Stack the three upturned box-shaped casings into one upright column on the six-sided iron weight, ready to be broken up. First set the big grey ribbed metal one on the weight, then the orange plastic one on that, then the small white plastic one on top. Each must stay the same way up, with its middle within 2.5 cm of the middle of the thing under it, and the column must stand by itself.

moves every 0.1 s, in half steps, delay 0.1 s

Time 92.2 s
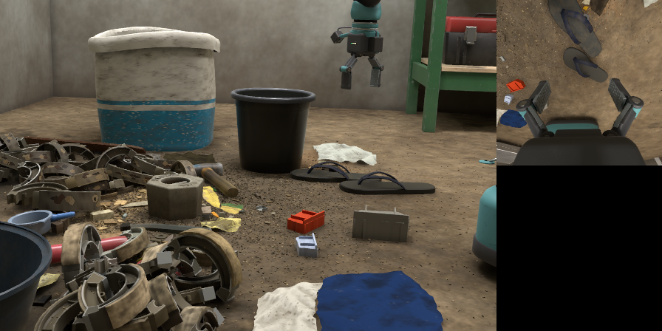C513 R571539653500600500577500563096e612422589

hold
R501504490
R503508474496498498500
R503518448498492498500
R506530422502488498500
R506536404508484501500
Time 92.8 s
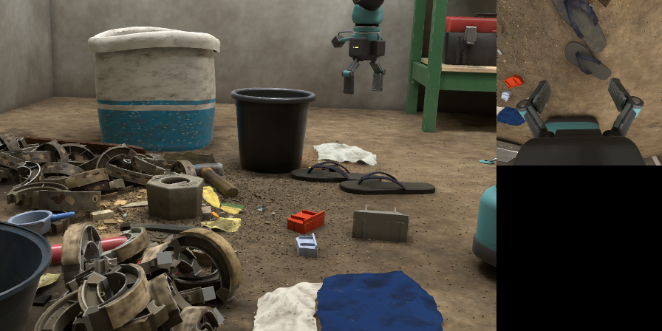C513 R572544641501600501573499568096e611419585

R506538398514478505500
R507538394517476510500
R509538394517476512500
R507538394515476514500
R507538394514474516500
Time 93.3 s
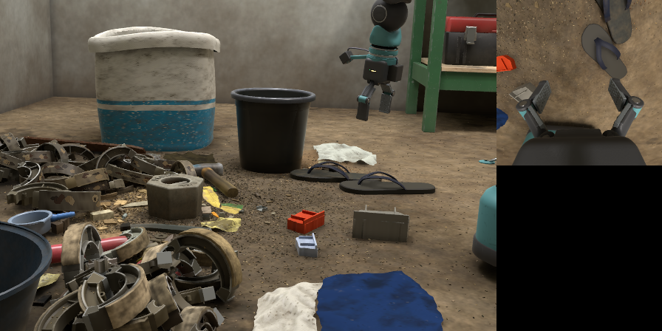C513 R574553615491599513559494581096e607410575

R507540396512474517500
R505538396510474517500
R503540392508476519500
R505540390506476521500
R507540392504476522500
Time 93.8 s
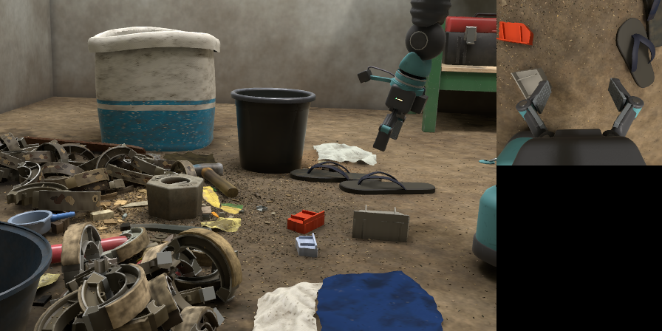C513 R575564587472594518540494592096e598413570

R505540394504478522500
R503546396500478520500
R502550400498478518500
R500552418497482512500
R496550443496488504500
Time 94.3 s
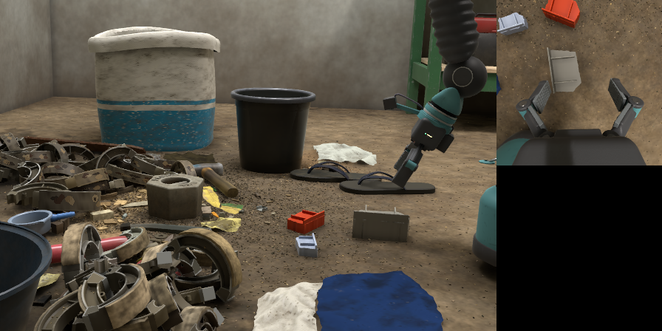C513 R576577559454588511521498598096e584431568

R495536469496492500500
R497518488
hold
hold
R500500502
R496508504
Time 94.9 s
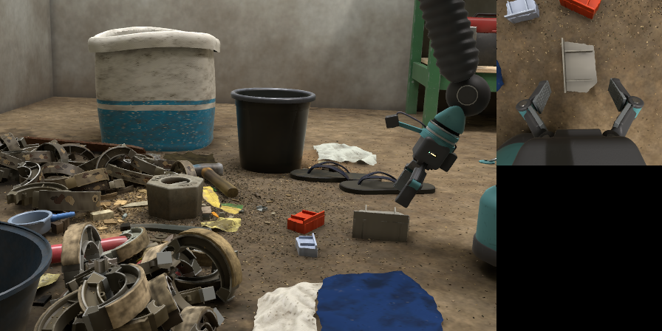C513 R576581557454588509519500598096e581437566

R489520505
R479538508
R471552511500502500500
R471554509
R475546506500500500461
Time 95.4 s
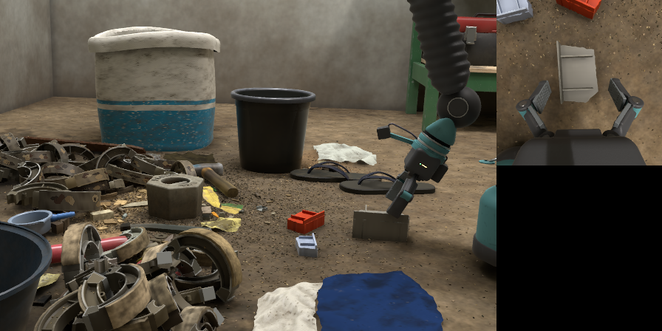C513 R570591559454588509520500598096e577446566

R483530504
R492514501
R498504500
hold
hold
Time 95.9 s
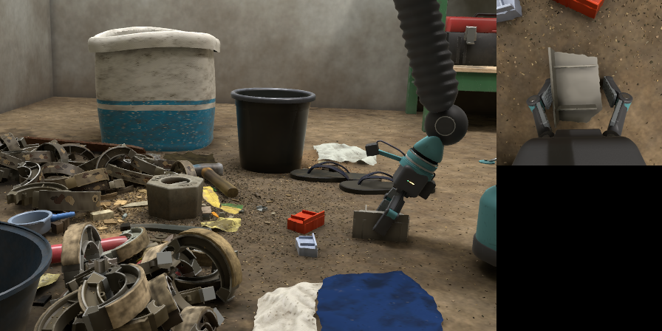C513 R568596559454588509519500598067e576450566

hold
hold
hold
R500484502
R498466502
R486438503500502500500
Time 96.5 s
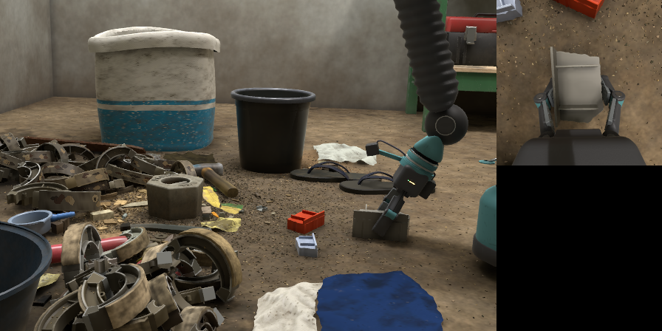C513 R568594560454588509519500598067e576447566

R469418507500504502500
R444422514500506500500
R421440522500510500500
R403460526500510500500
R399472526500510502500
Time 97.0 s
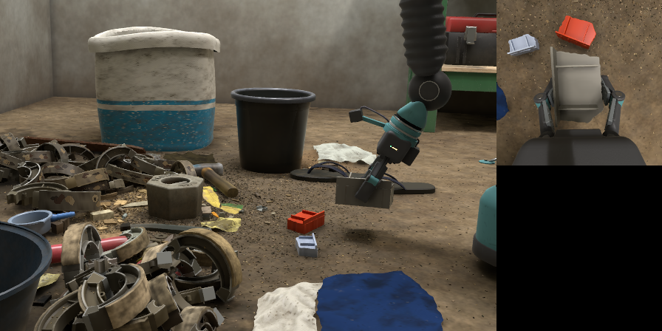C513 R554577563455589512525500597067e578429556

R397480526502510502500
R397484528502510502500
R397484528500508500500
R399484526500508500500
R399482526500508502500
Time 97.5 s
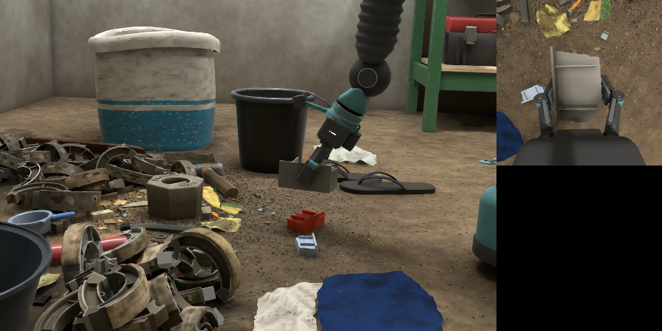C513 R524573571456589516534500594067e575429550

R397484528500506502500
R397484528
R397484526500502500500
R397482526
R397482526502500502500
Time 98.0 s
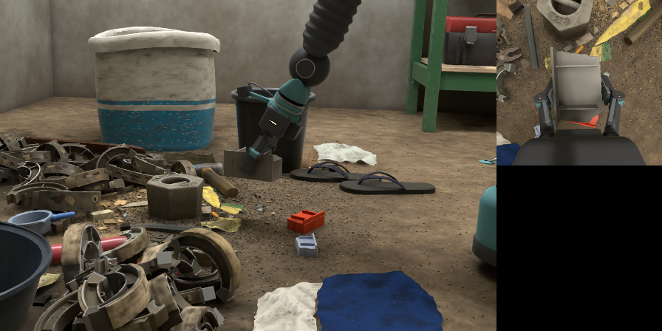C513 R496570578457589517537500593067e570438548

R399484528502498502500
R399484528500496502500
R399490526
R403500524
R428516521
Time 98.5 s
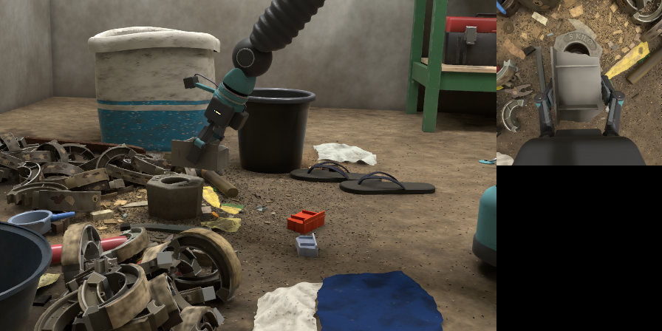C513 R472568584457589516536500593067e565457548

R454524513
R479518506
hold
hold
hold
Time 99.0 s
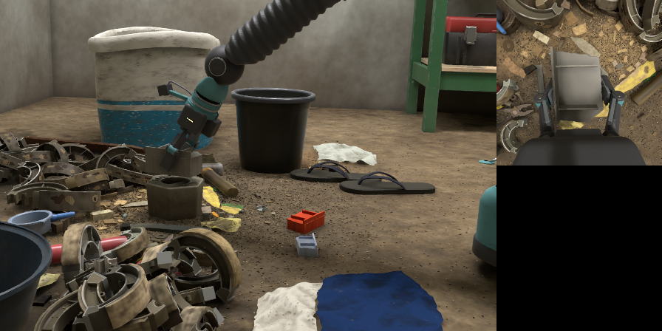C513 R463572586456588517536500593067e564468548

hold
R500496500
R500498500
R500510500
R500522500
R500524500
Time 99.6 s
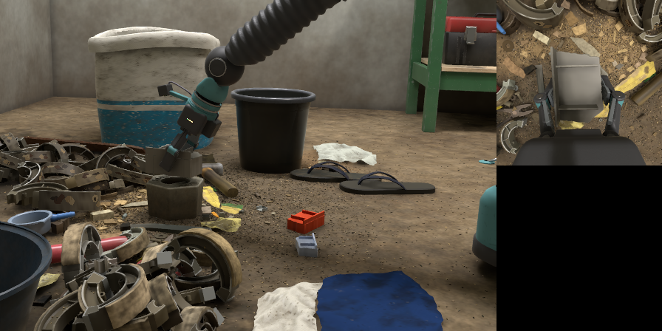C513 R463574586456588517536500593067e564472548

R498518502500500500529
hold
hold
R502502500
R502502500502500500500
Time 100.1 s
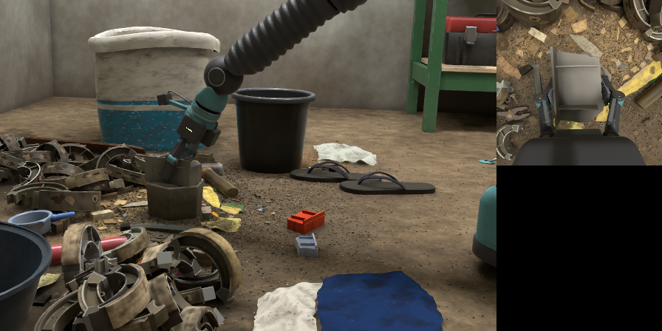C513 R463578586456588516536500593072e565475548

hold
hold
hold
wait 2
R504484498
R511464495
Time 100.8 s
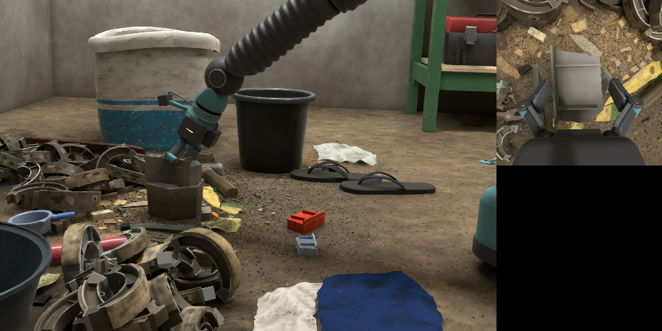C513 R463578586456588517536500593096e564473548

R517438494
R529428491500498500500
R547440489498490498500
R562466486498482498500
R562488488498476498500
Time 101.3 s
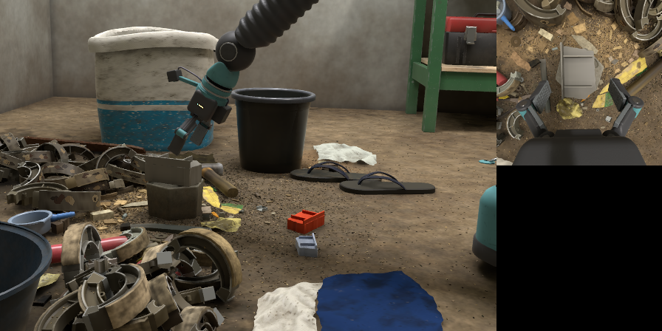C513 R471563584455588515531500595096e567449548

R551498491498474496500
R545506491498472496500
R545506491500472496500
R551510489500470496500
R556512488498466496500
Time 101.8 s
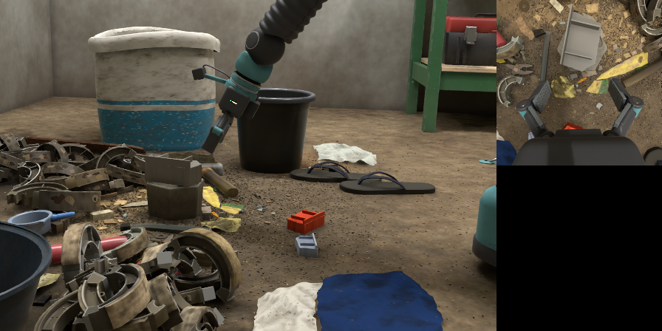C513 R485563581456590504507499600096e571440552

R560512488498462496500
R564512488500460496500
R564514488500460498500
R566514489500460496500
R566514487500460496500
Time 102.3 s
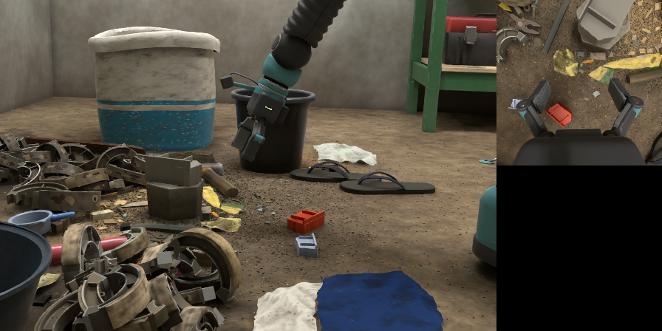C513 R501567578459591489473500596096e576436558

R566514487502462496500
R564518486502462496500
R564518488502460496500
R564520488500460496500
R564524486500460496500
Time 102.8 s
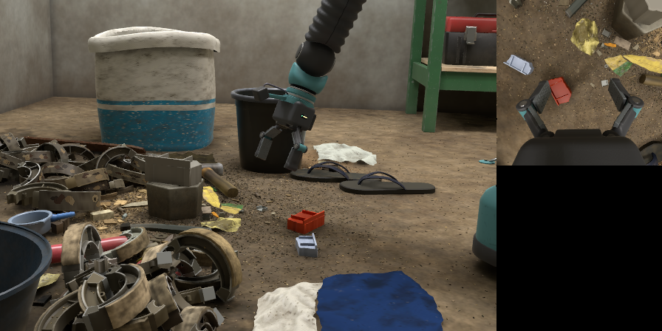C513 R518571575468592478441499581096e579435563

R564534486502462496500
R562542486502464496500
R545548489502474498500
R529550491502486498500
R513534495
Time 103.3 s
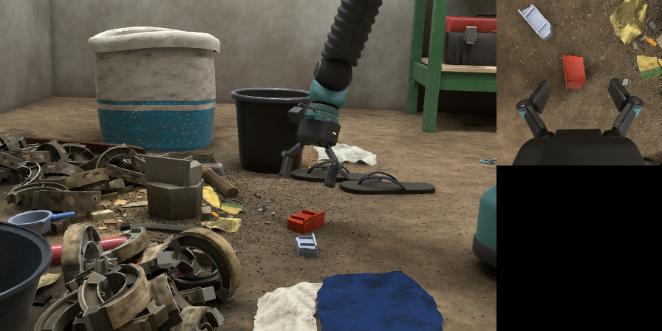C513 R533583571479593471419500559096e579441566

hold
R500500500
hold
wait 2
R496512498
R493528493
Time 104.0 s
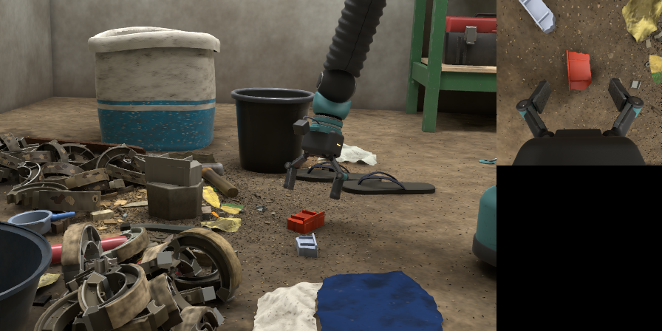C513 R534585571479594472419500559096e578443566

R489544489500502500500
R487550487500502500460
R491538489500502500460
R494520495500502502460
R498506500500500502500
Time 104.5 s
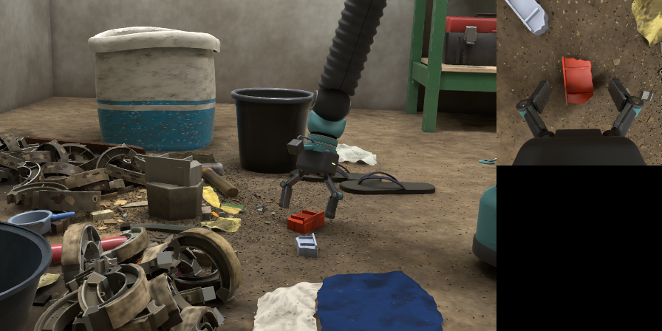C513 R531595568478593472420500560088e575452565

R500500500500500500460
R500498500500500500472
hold
hold
hold
R500484500
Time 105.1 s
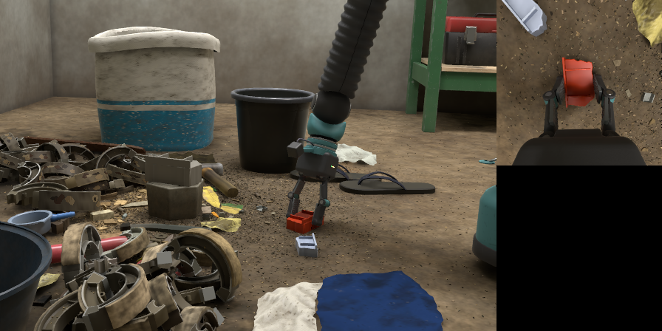C513 R531595568478593471420500560048e575452565

R500464500
R498432502500506500500
R496412502500514500500
R483408504500524500500
R473420505498532498500
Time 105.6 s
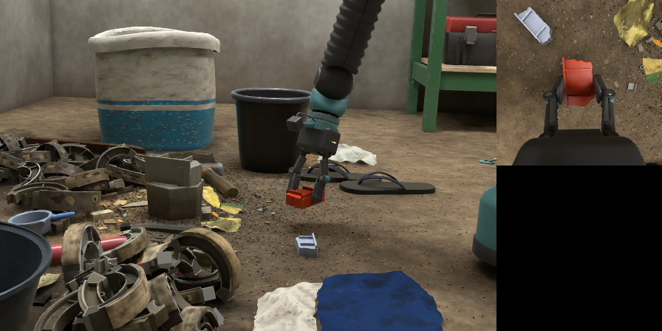C513 R530578569475593474426499568048e578436563

R461434510498536500500
R448444513500538500500
R440456516500538500500
R434466517500538500500
R432476519500538500500
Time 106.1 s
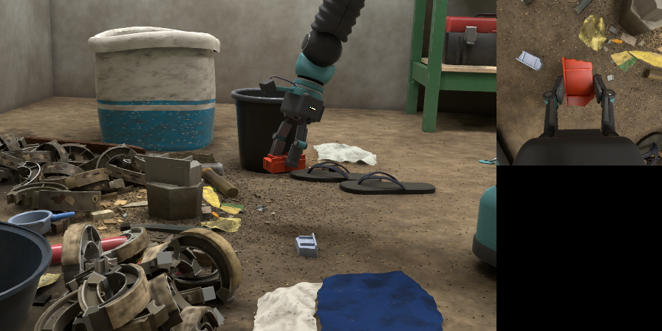C513 R516564573469593483454500589048e579428557

R430480519500540500500
R428482519500540502500
R428484519500538502500
R430486517502536500500
R434486519502536500500
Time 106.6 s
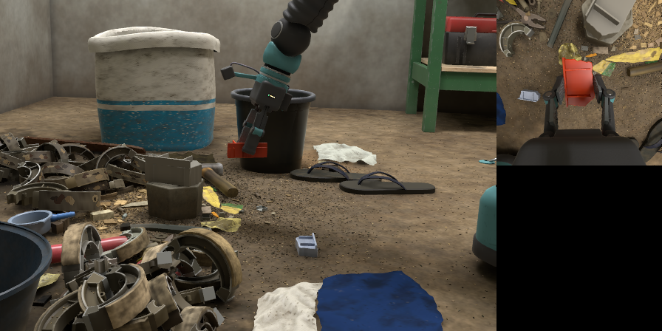C513 R497560577465594495486500599048e574432553

R434484517500536502500
R436486518500536502500
R434486517500536500500
R430486519500538500500
R421490522500538500500
